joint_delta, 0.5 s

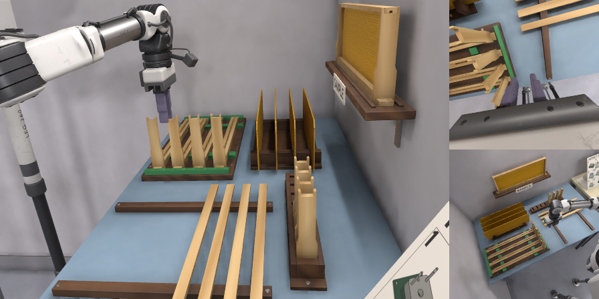R joints 57 97 -76 128 104 -97 73, 601 51 208, 1 0 -100, 0 -100 0, 25. Torso joints 648. Base. Camera 872 -815 458, -14 92 -36, 99 12 -7

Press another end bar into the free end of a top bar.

R574481485373453476299500
